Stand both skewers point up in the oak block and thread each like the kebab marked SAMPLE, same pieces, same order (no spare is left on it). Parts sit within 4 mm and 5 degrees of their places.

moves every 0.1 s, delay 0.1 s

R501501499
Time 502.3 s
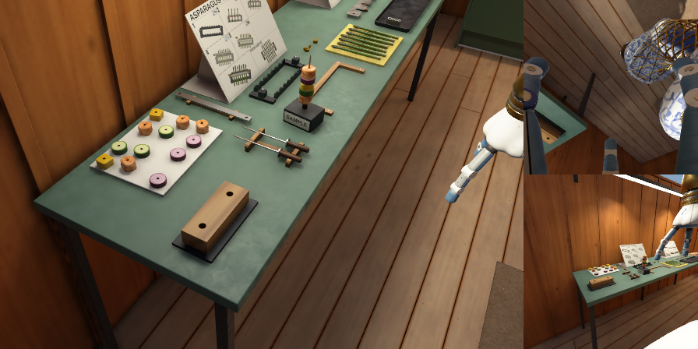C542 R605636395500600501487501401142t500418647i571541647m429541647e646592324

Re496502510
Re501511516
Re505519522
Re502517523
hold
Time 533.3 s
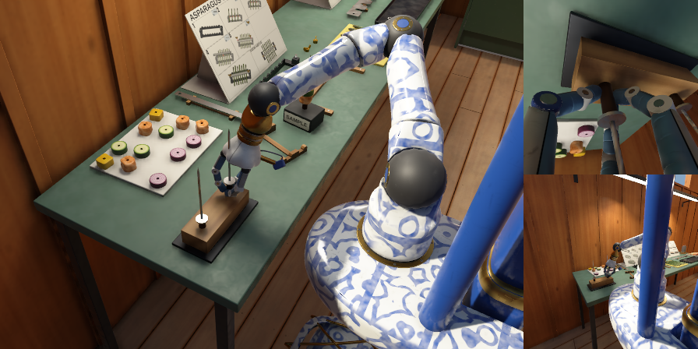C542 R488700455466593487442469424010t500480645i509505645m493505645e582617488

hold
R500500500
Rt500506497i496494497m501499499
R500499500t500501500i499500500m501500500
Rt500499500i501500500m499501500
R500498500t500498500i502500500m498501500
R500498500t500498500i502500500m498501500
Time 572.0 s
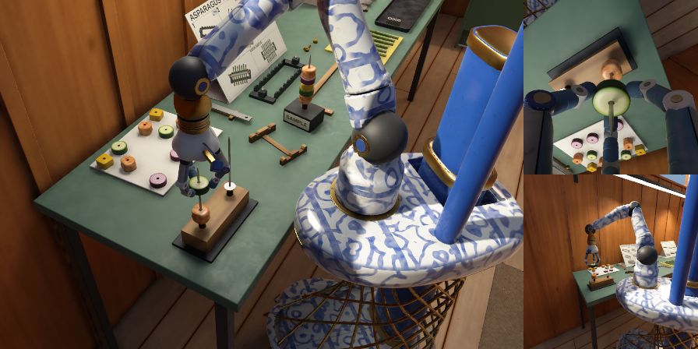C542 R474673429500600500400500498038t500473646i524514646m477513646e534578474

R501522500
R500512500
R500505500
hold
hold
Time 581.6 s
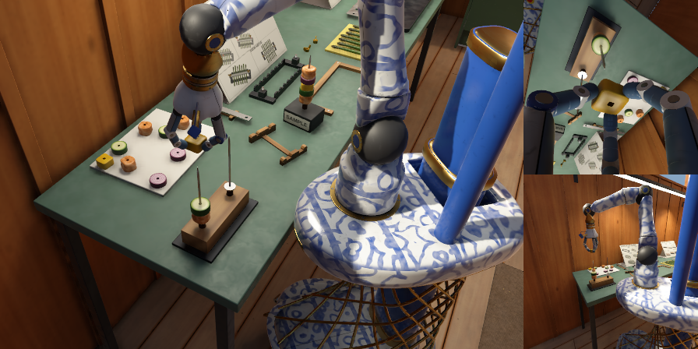C542 R474643430488598516414481548034t500475646i522512646m478512646e553567456

R500501500
R500505499
R500511498
R501519497
R501524497
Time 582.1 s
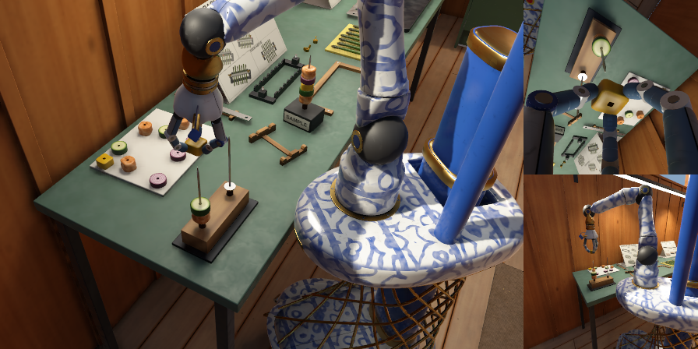C542 R474646429488598515414482548034t500475645i521512646m477512646e553567456

R501523498
R500520499
R500520500
R500523500
R500532499
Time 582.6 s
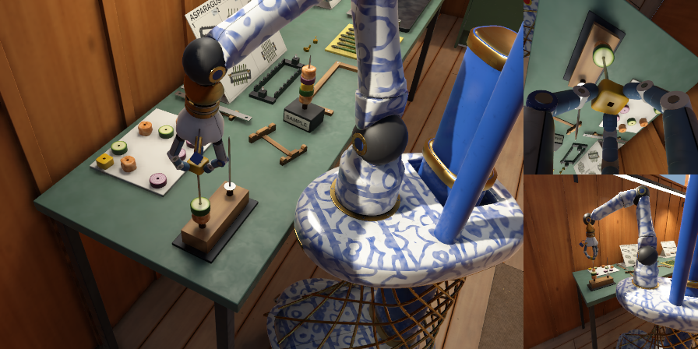C542 R475658429488598516414482548034t500475645i521512646m477512646e549567455

R500540500i490494496m511495496
R501542500
R501539499
R501529499
R501518499
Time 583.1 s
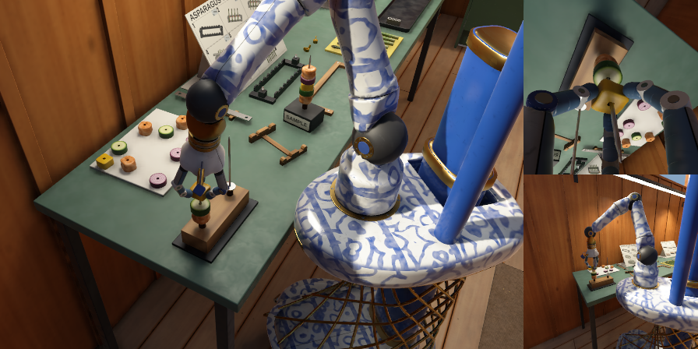C542 R475677428488598516414482548034t500475645i522512646m478512646e537572459

R501508500
hold
hold
hold
Rt500504499i495497498m506498498
R500499500t500501500i499500500m501500500
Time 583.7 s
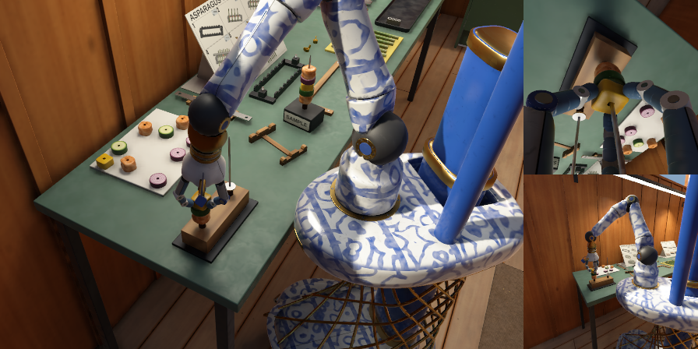C542 R475682428487598515414481548034t500475645i522512646m478512646e534573460

R500498500t500499500i501500500m499500500
R500497500t500498500i501501500m498501500
R500493500t500498500i501501500m498501500
R500487500t500497500i502501500m498501500
R499475501t500495500i505503500m496503500
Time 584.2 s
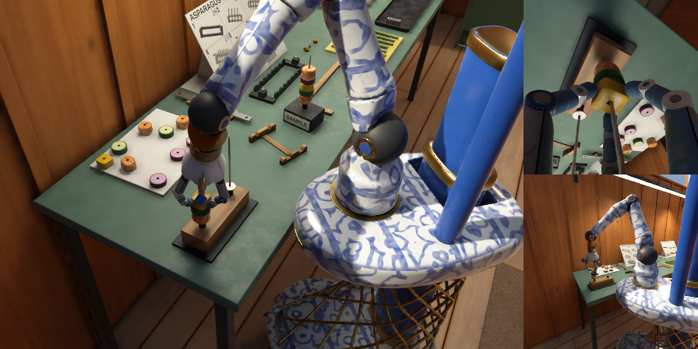C542 R475681428487598515414482548039t500473646i524513646m475513646e535573460

R499463501t500495500i505503500m496503500
R500454501t500496500
R499450501
R495452505500498499500i501501500
R490460513500495498500t500499501
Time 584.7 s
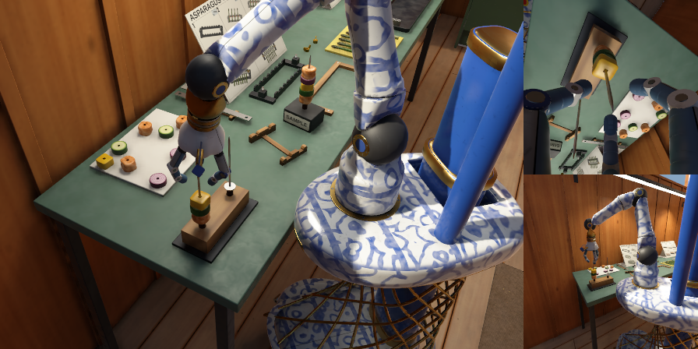C542 R475661429487598515414481548050t500467646i529516647m471516646e548568456

R481476526499490497500
R472493537499485496500
R469508541499483496500
R471516538499482496500
R475524534499481497500
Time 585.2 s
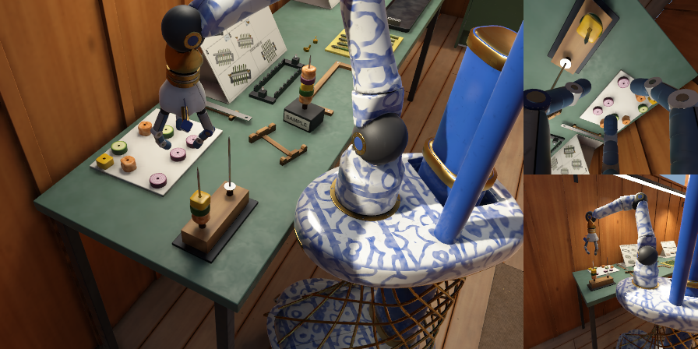C542 R464651443490599510405487530052t500466647i529517647m471517646e544572468

R477532531499481497500
R479539528499482497500
R480542526499482497500
R481544524499482497500
R483546523499481497500
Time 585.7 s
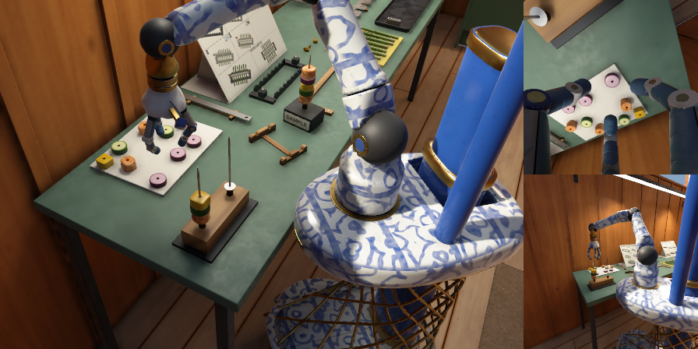C542 R453668459494600504400494497052t500466647i529517647m471517646e530587485

R484548522499482498500
R484547520499482498500
R485543518499484498500
R487538516499486498500
R491527512500490499500
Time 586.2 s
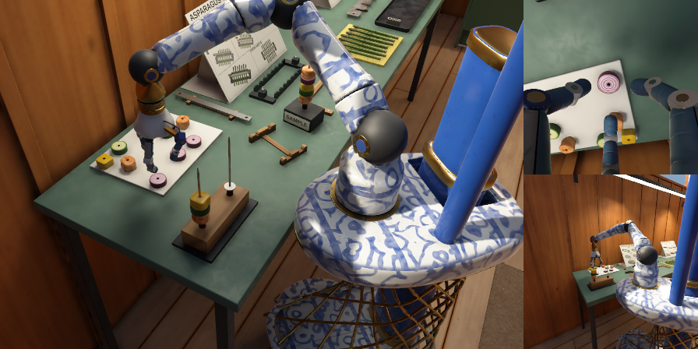C542 R445692470499600500406499466052t500466647i529517647m471517646e519605495

R495517508500494499500
R498508503500497500500
hold
hold
hold
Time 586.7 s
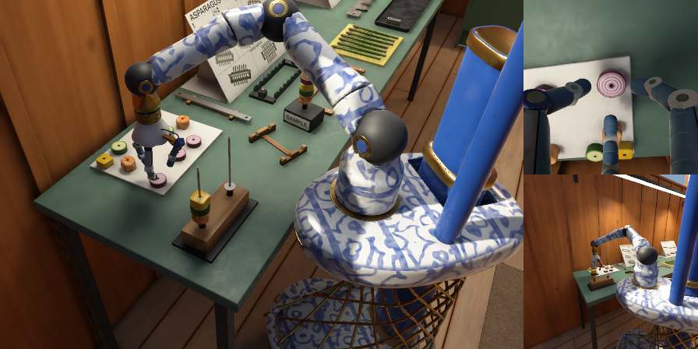C542 R442700474501600499410500456052t500466647i529517647m471517646e516612497

R499504500
R499511500
R498519500501500500500
R498524500501500501500t500504500i497499500m502499500
R499522500t500506500i496498500m507496500
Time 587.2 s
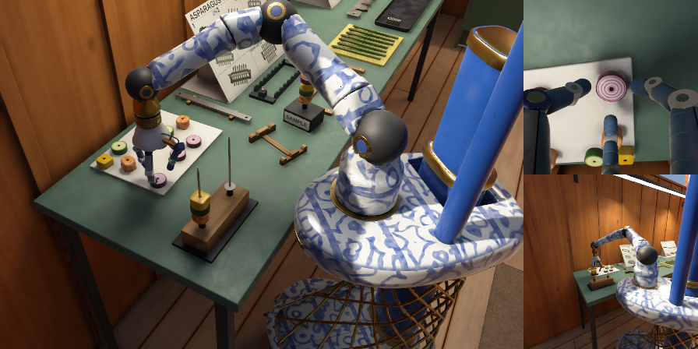C542 R442705474501600500410500456052t500466647i529517647m471517646e514615497

R500515500t500506500i496498500m505497500
R500507500t500506500i496497500m504498500
Rt500502500i496497500m504498500
Rt500503499i497499499m503498499
Rt500506497i492496497m507495497
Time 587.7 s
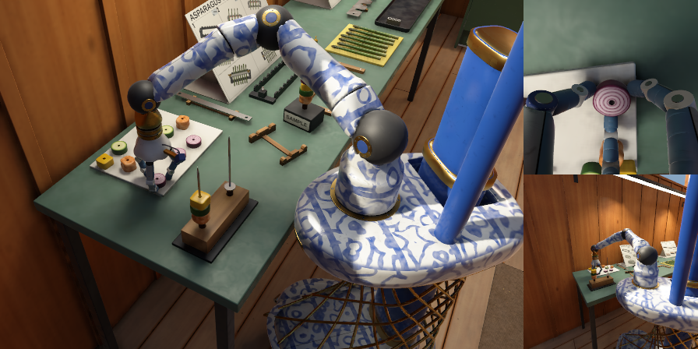C542 R441711474500600500410500456041t500472647i526515647m476514647e513618497

Rt500510496i488493495m512493495
Rt500511496i487493495m512493495
R500499500
R500494500
R500487500
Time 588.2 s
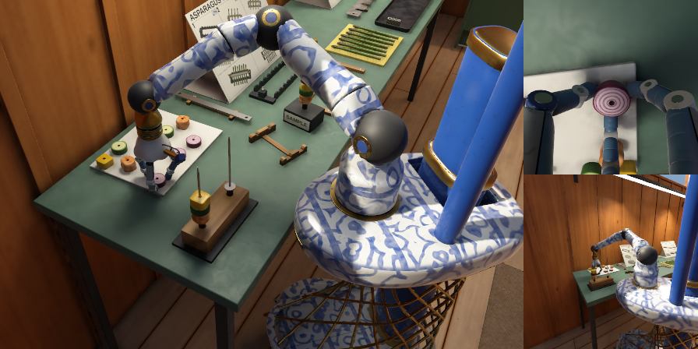C542 R441711474500600500410500457038t500474646i524515646m477513646e513618497

R501475499t500509497
R502464497
R506456491
R511454485
R516455479
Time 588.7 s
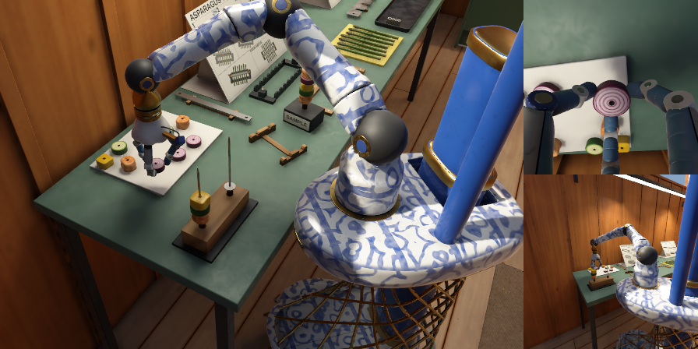C542 R443694472499600501410499456038t500474646i524515646m477513646e517610496

R520457475
R521458473
R521459473
R521459472
R521459471i489492496
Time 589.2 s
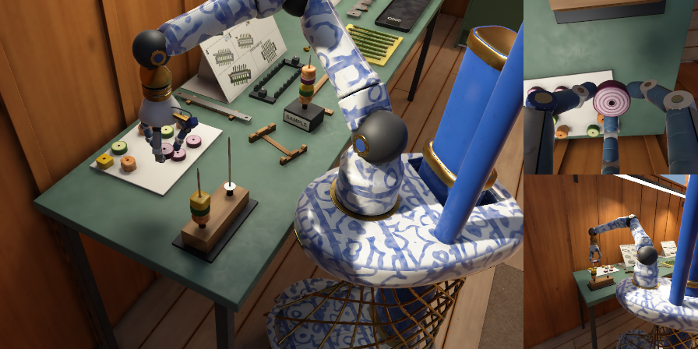C542 R453672458499600501410499456038t500474646i524515646m477513646e526595491

R522460471
R523462470
R524465468
R525468467
R525473468499501499500
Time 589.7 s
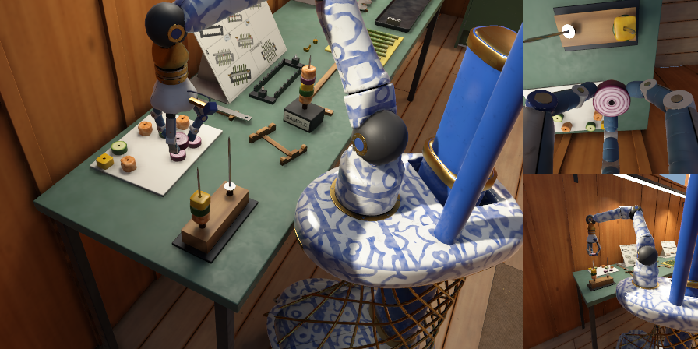C542 R465652442499600501410499456038t500473646i524514646m477513646e535583482

R523480471
R517489478
R511495485
R505498493
hold
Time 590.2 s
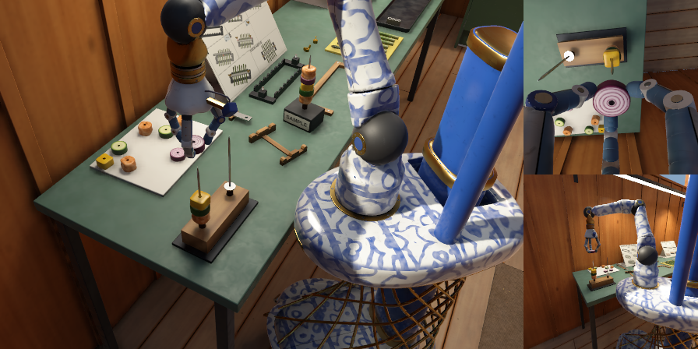C542 R474645430499600501410500457038t500473646i524514646m477513646e541576476

hold
R500500500
hold
R501504499
R502510499
R502517498
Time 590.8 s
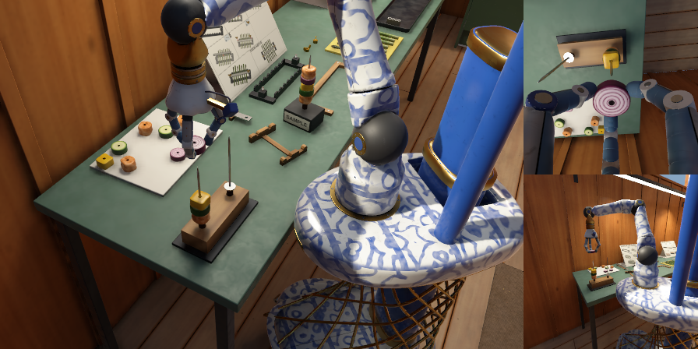C542 R474645429500600500410500457038t500473646i524514646m477513646e540576475

R503521498
R502521499
R501519500
R500517500
R500518500
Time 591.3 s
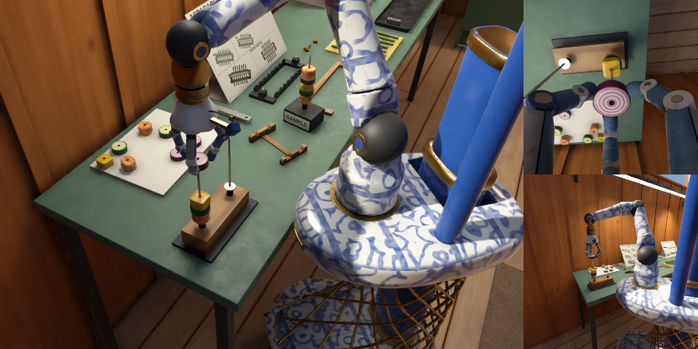C542 R475656429500600500410500457038t500473646i524514646m477513646e539577476

R500525500
R500531500
R501534500e487509504
R501533500
R501524500
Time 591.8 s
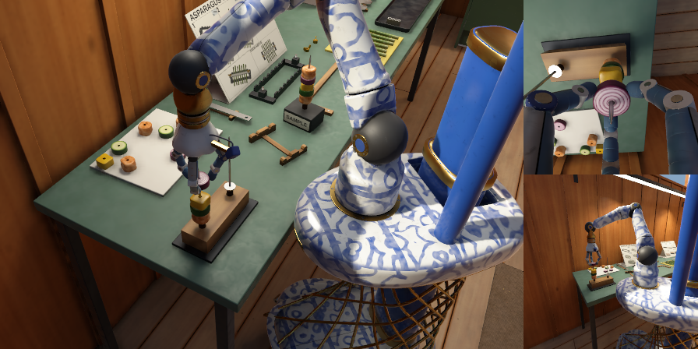C542 R475670429500600500410500457038t500473646i524514646m477513646e534580477

R501514500
R501506500
R500502500
hold
hold
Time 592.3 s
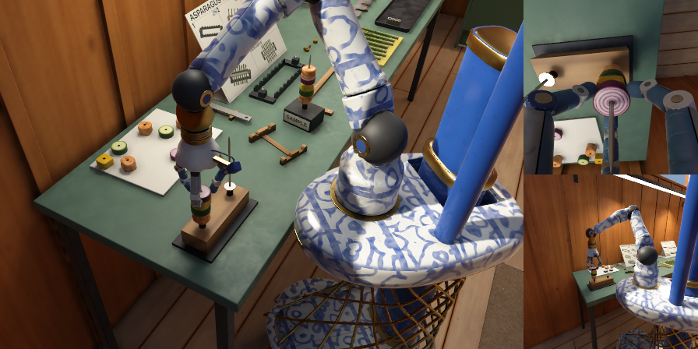C542 R475677429500600500410500457038t500473646i524514646m477513646e531582478

Rt500507498i491495497m509495497
R500499500t500502499i497498499m503498499
R500498500t500499500i501500500m499500500
R499497500t500499500i501501500m499501500
R499493500t500499500i502501500m498501500
R500486500t500498500i502501500m498501500
R500473500t500495500i504502500m496502500
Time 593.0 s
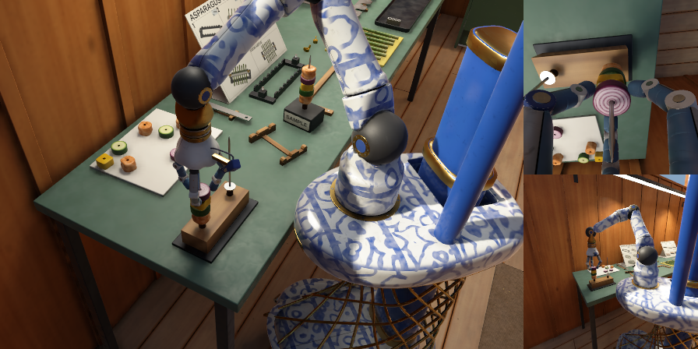C542 R475675429500600500410500457043t500471647i527516647m475515646e531582478

R499462501
R495454505i502501500m497502500
R489453511500501500500
R478464522500502500500
R468481532500504499500
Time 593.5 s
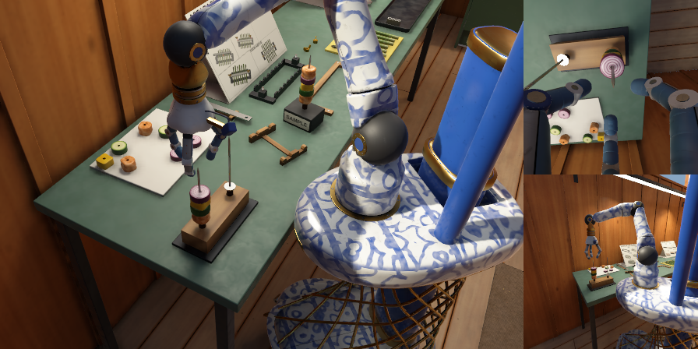C542 R472654432499600500410499457052t500467647i530517647m471517647e538578477

R463500537501505499500
R463514537501505500500
R465523535501504500500
R466528535501504501500
R467532534501504501500
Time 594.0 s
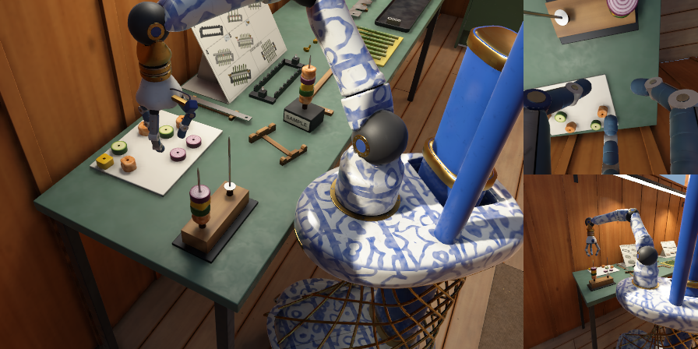C542 R454658451501600500406501465052t500467647i530517647m471517647e529586482

R468534533501505501500
R469535531500505501500
R469536531500504501500
R470536531501504501500
R470537531501504501500
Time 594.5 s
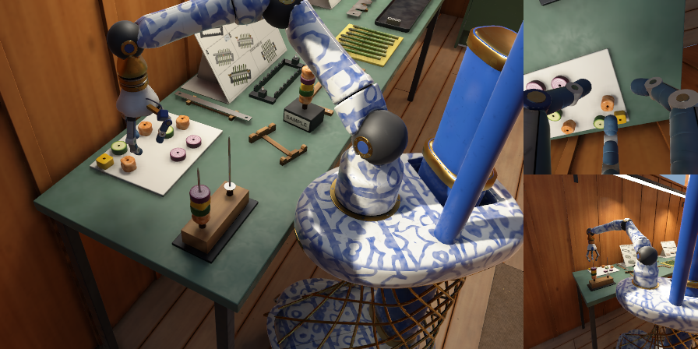C542 R438676469501600499404501472052t500466647i530517647m471517647e517600488

R469537530501504501500
R469536530501505501500
R472534528501504501500
R475530525501503502500
R482522518501502502500
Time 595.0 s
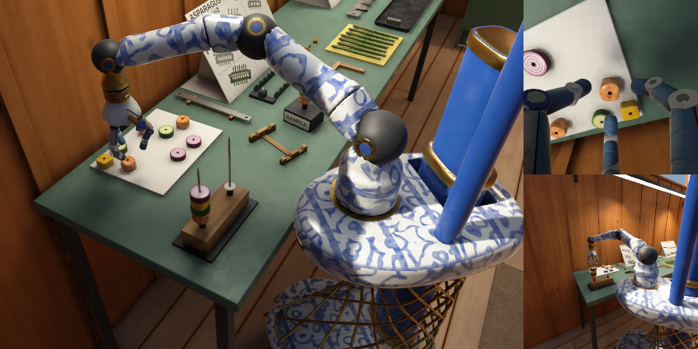C542 R423694484501600499402501480052t500466647i530517647m471517647e504619488

R488513511501502501500
R495506505
hold
hold
hold
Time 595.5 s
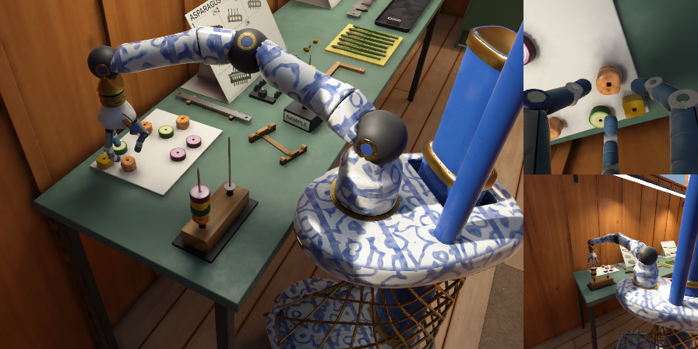C542 R419699489500600499402500482052t500466647i530517647m471517647e500626486

R500505500
R502510500501499500500
R503518499
R502522499500499501500t500503500i498499500m502499500
R501520500t500509500i493496500m507496500
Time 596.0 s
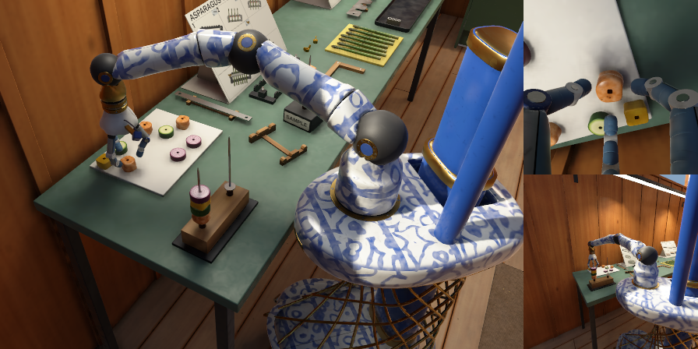C542 R420704488500600500402500481052t500467647i530517647m471517647e500627487

R500514501t500512500i490494500m510494500
R500507500t500508500i489494500m510494500
Rt500506500i495497500m505497500
Rt500503499i497498499m502499499
Rt500507497i493495496m507496496
Rt500510495i488493494m512493494
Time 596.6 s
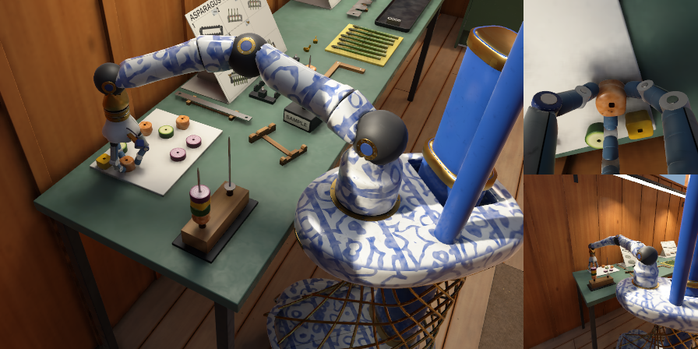C542 R420709488499600500402499481034t500476647i523513648m478513647e500630488

Rt500511495i487492494m513493494
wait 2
R500494500
R501485500
R502472498
R504461495500499500500
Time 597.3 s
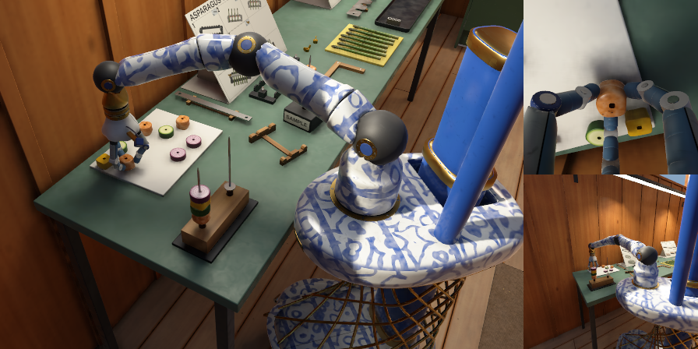C542 R420707488499600500402499481032t500477646i522513647m479512646e500629488

R512456487500498499500
R521456480500496499500
R527460473500495500500
R530464469500495500500
R532466467499494499500
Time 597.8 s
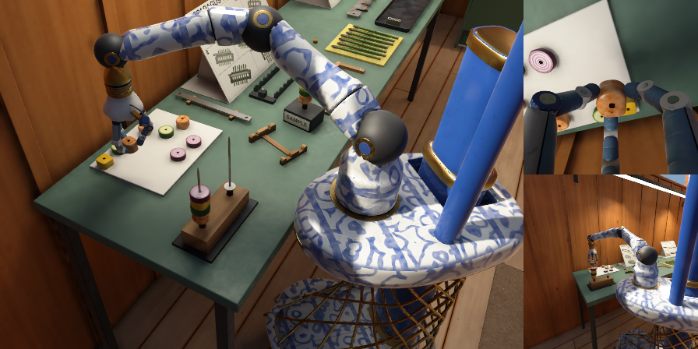C542 R428685480499600501403499476032t500477646i522513647m479512646e508613489

R532466467499494498500
R532465467499494499500
R532465467499494499500
R532466467499494499500
R532467467499494499500
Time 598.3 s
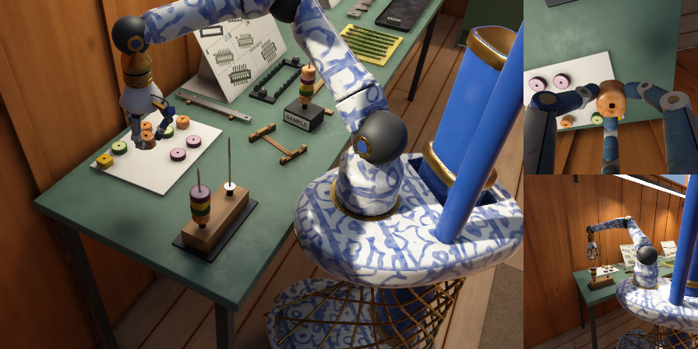C542 R444667462498600501406499465032t500477646i522513647m479512646e521596487

R532467466499494499500
R533468466499494498500
R534470465499494498500
R534473464499494499500
R533478466499494499500
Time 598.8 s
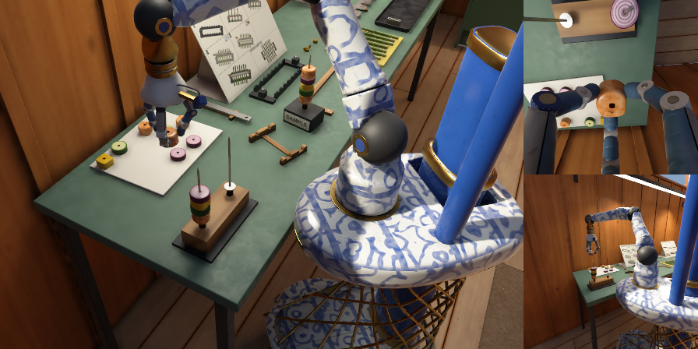C542 R460651444499600501411499455032t500477646i522513647m479512646e533583481

R530483469500495499500
R522489477500496499500
R514494485
R506498493499499499500
hold
